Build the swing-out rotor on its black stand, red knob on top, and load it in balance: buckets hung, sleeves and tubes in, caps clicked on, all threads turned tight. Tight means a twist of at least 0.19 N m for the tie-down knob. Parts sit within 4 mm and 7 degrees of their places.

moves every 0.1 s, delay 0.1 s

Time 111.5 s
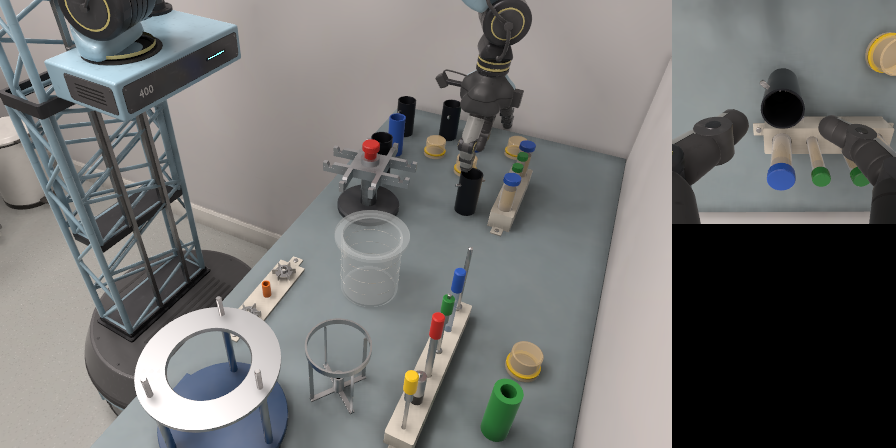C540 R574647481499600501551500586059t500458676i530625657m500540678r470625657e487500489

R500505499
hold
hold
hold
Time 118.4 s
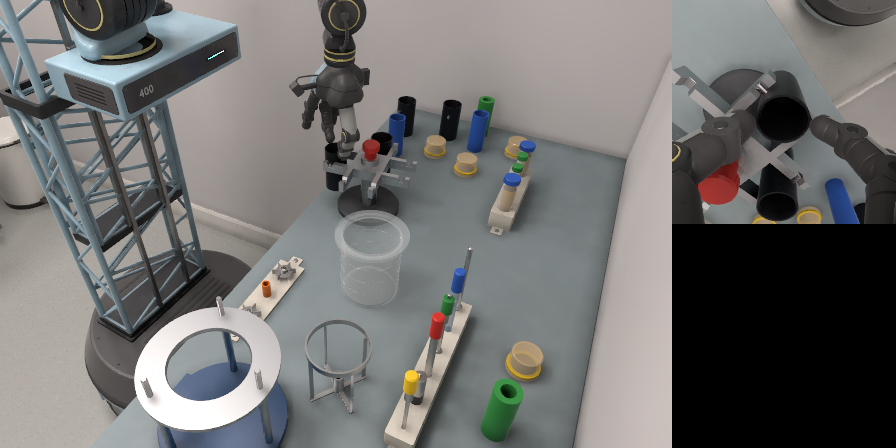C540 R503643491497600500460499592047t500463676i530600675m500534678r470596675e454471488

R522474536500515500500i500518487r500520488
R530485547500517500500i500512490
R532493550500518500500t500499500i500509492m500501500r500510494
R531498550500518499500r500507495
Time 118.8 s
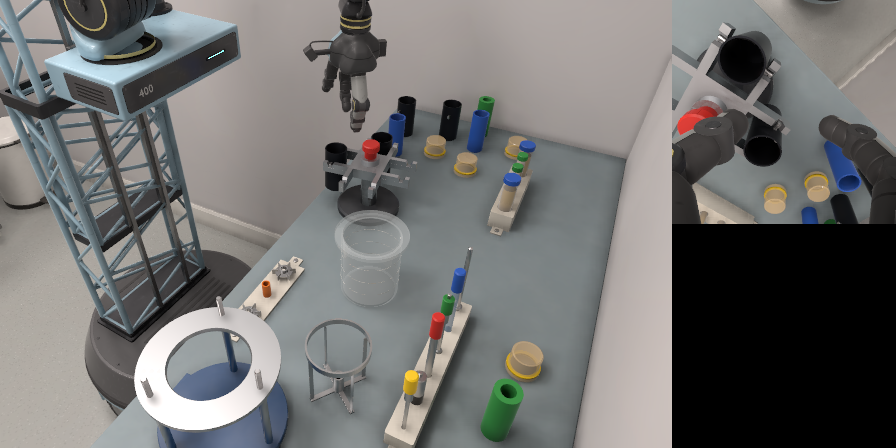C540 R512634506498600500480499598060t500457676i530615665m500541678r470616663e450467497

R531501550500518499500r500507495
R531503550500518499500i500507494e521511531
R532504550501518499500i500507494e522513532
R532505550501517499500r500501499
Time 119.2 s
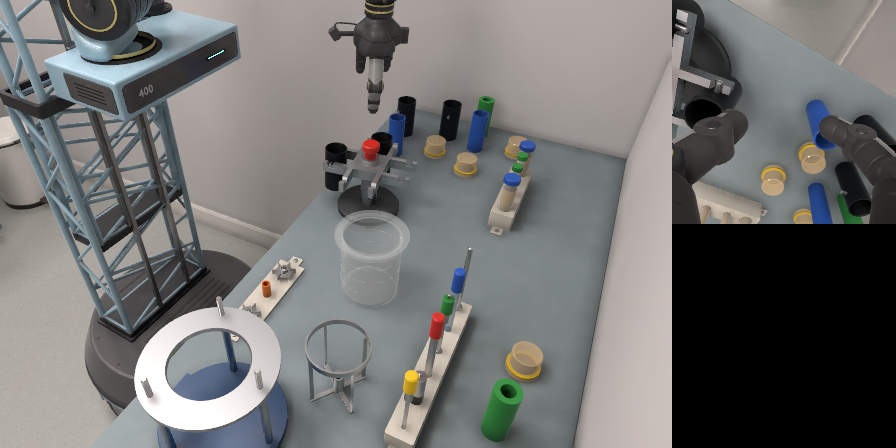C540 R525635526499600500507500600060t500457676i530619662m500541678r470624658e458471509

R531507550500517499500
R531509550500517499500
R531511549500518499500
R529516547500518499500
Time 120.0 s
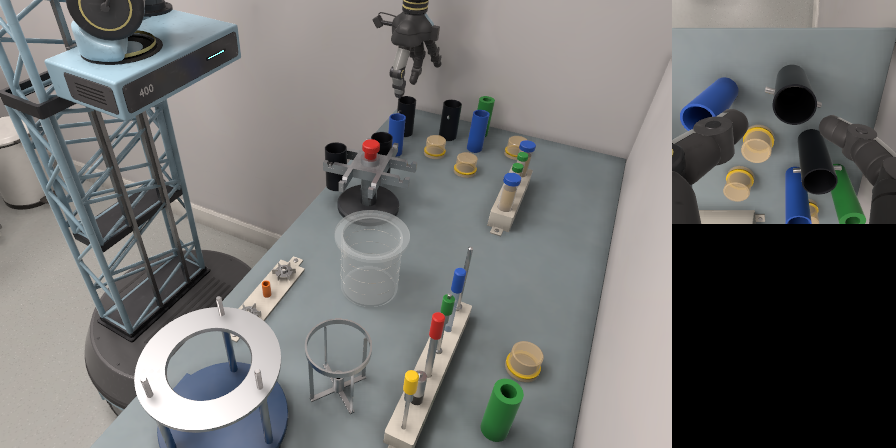C540 R548647563499600500552500585060t500457676i530625657m500541678r470625657e477488536

R501506501
R500500499501500499500
hold
hold
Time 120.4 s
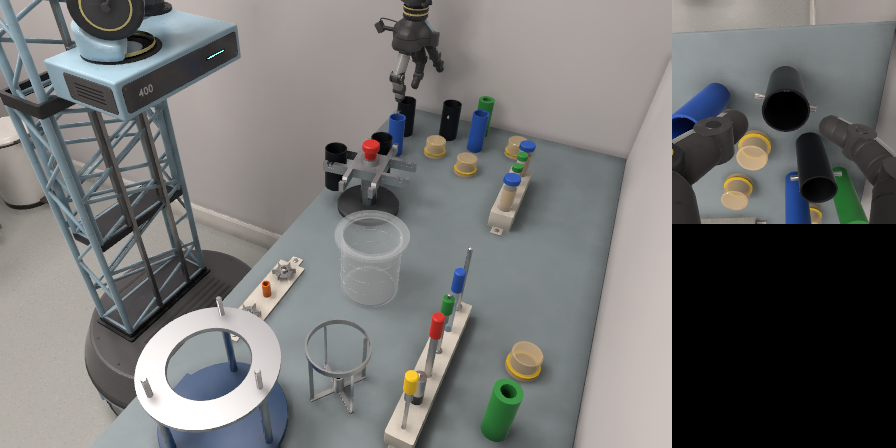C540 R549649564500600500555500584060t500457676i530625657m500541678r470625657e479491538

hold
hold
hold
hold
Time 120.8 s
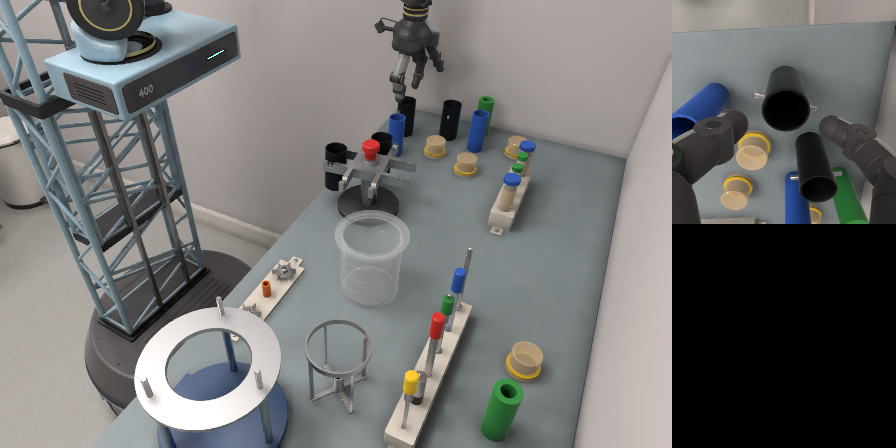C540 R549649564500600501555499584060t500457676i530625657m500541678r470625657e479491538

hold
hold
hold
hold
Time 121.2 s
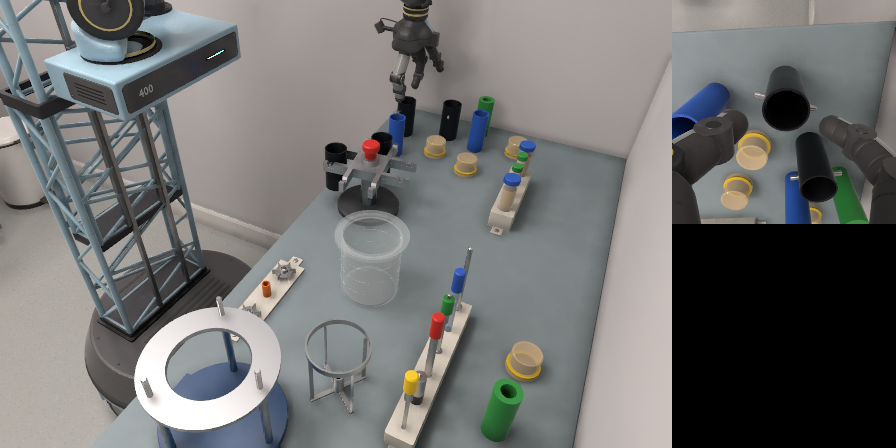C540 R549649564500600501555499584060t500457676i530625657m500541678r470625657e479491538

R500505502500496500500
R500512503500493500500
R500518502500494500500
R500519501500497500500t500502500m500498500
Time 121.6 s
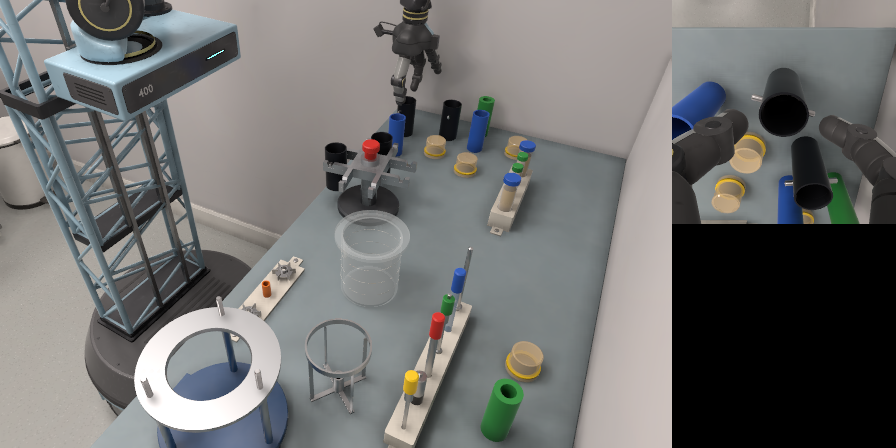C540 R549652565500600501549499587060t500457676i530625657m500541678r470625657e481492538

R500513500t500505500m500495500
R500506500
Rt500505500m500495500
Rt500505500m500495500
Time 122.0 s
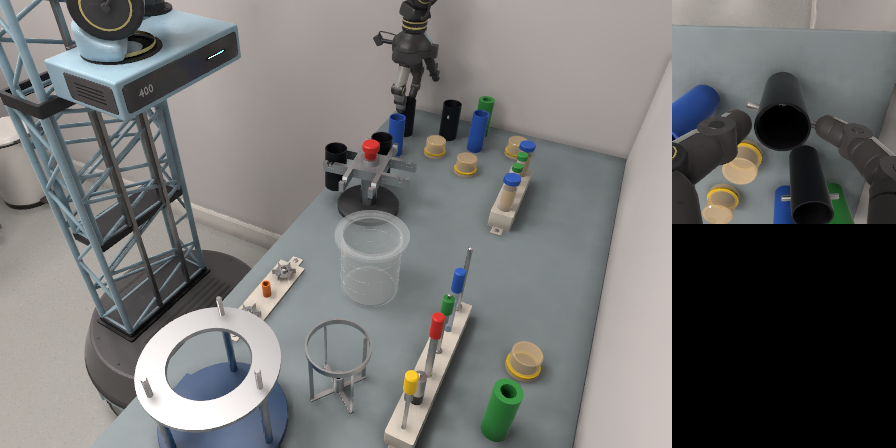C540 R549657565500600501548500588052t500461676i530625657m500537678r470625657e484496538

Rt500505500m500495500
R500500500t500505500m500495500
Rt500506500m500495500
Rt500502499m500497499
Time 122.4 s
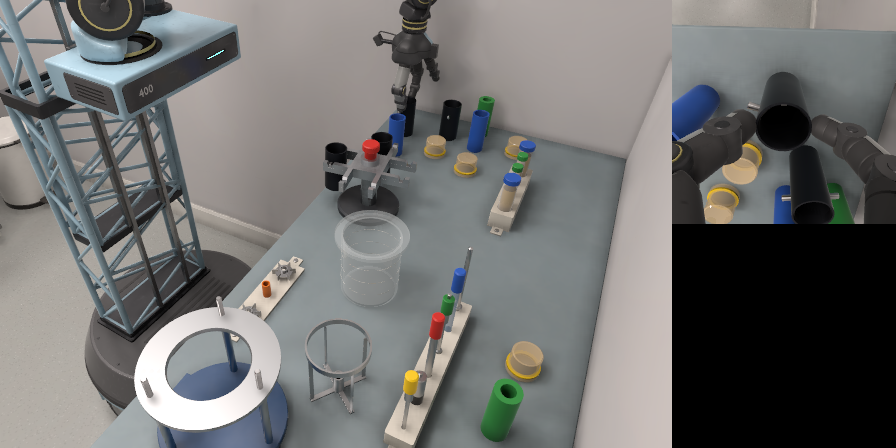C540 R549657565500600501548499588044t500465676i530625657m500532678r470625657e484496538

Rt500505498i500498502m500491497r500496503
Rt500508498i500494505m500486496r500493506
Rt500510497i500490508m500485495r500493506
Rm500485496r500492506
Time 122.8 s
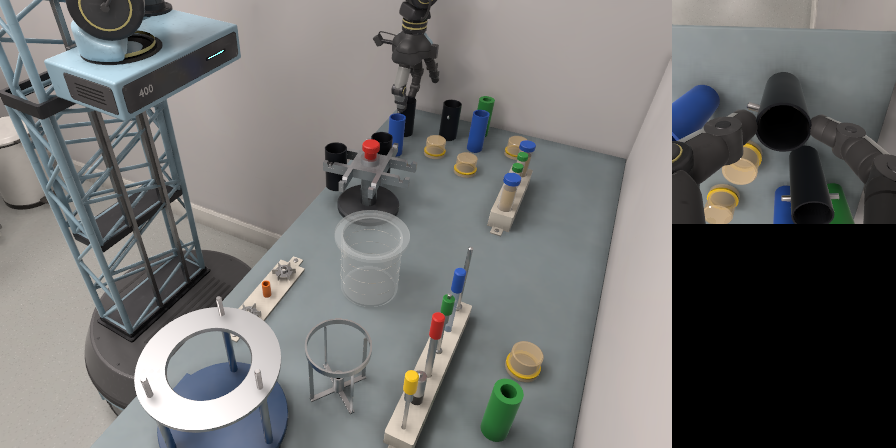C540 R549657565500600501548499588042t500466676i530621660m500531678r470620661e484496539

Rt500510497i500492506r500492506
Ri500492505r500492506
R500496500i500492505r500492505
R500483500t500510498i500492505r500492505
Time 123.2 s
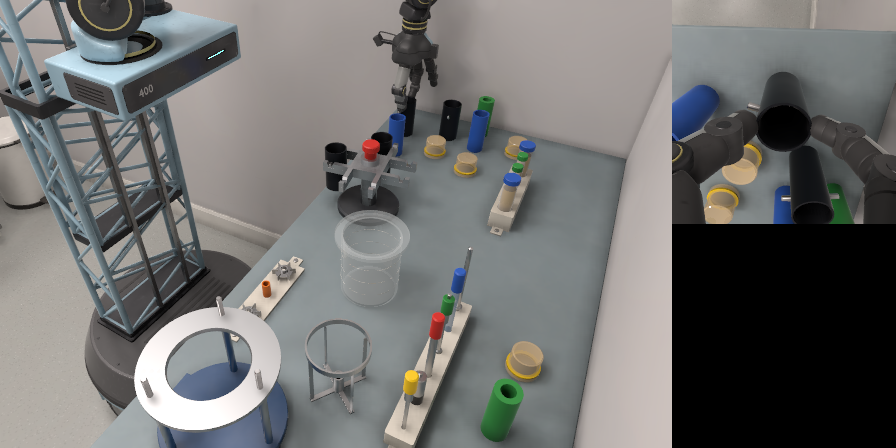C540 R549657565500600501548499588041t500466676i530610668m500531678r470611668e484496539

R499468499i500492505r500492505e483481498
R499454499i500492505r500492505
R499446498i500493504r500493504
R499442496
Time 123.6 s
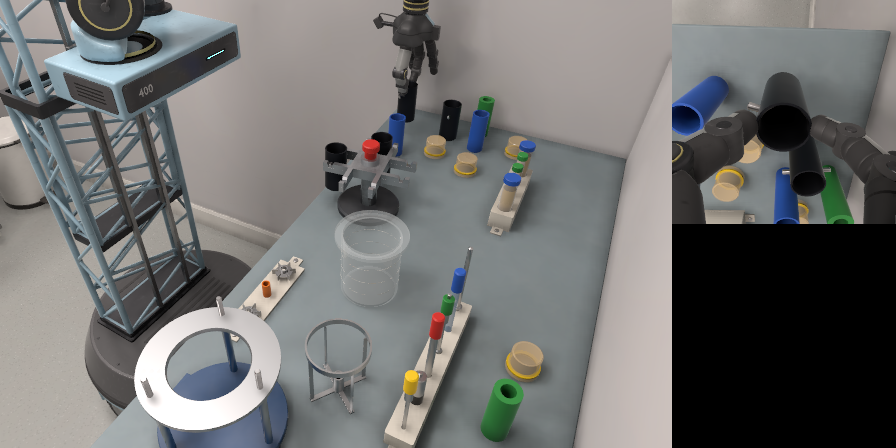C540 R549643565501600501548499588041t500466676i530601674m500531678r470602674e478489537

R498442494
R497443492500504500500
R495447486500509500500
R491458473500513501500
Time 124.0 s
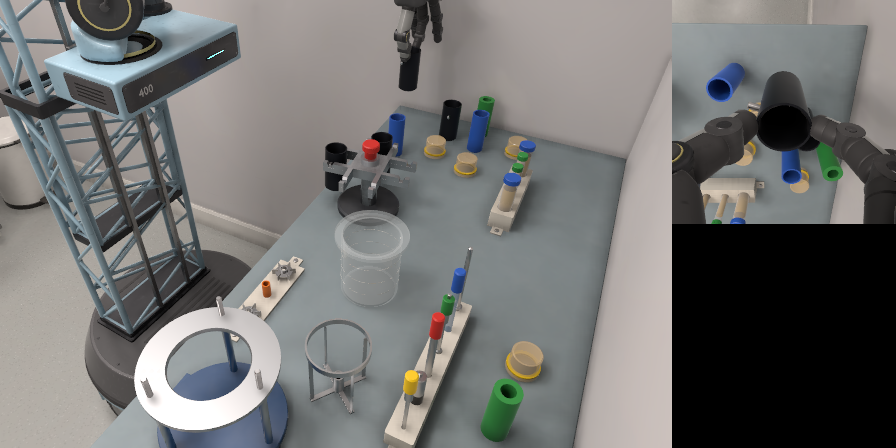C540 R548620562501600501551499586041t500467676i530598675m500531678r470599675e465477532

R486472461500516501500
R483487452500518501500
R482495447500518501500
R481499446500517501500e483490487
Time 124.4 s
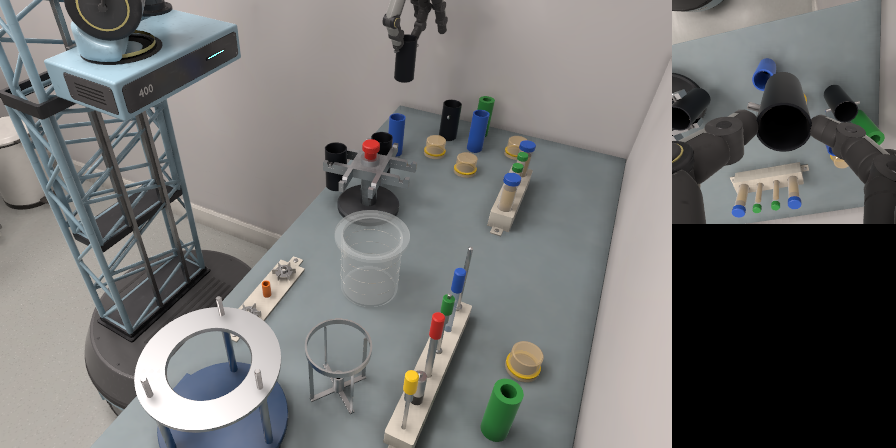C540 R542610546501600501570499572041t500467676i530598675m500531678r470599675e454469526

R482500445499517500500
R481500446499517500500
R481499446500518500500
R481499446500517500500
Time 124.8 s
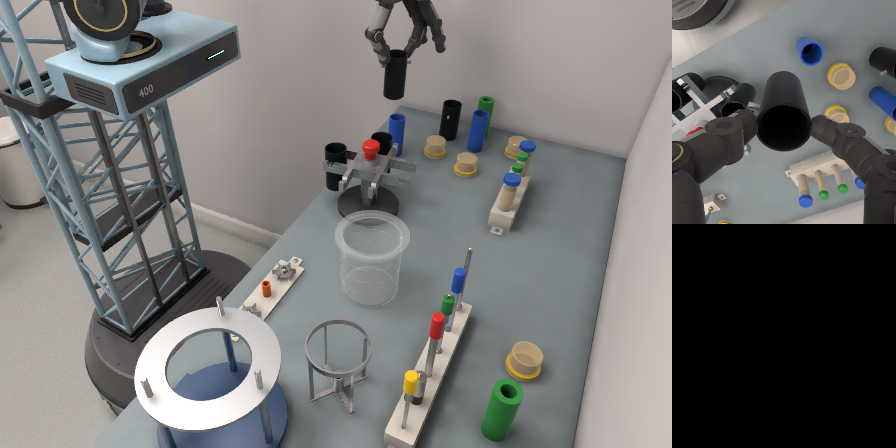C540 R535610523501600501585499553041t500467676i530598675m500531678r470599675e447465520

R481500446499517501500
R481500447499517501500
R482500446500518500500
R481499445500518500500
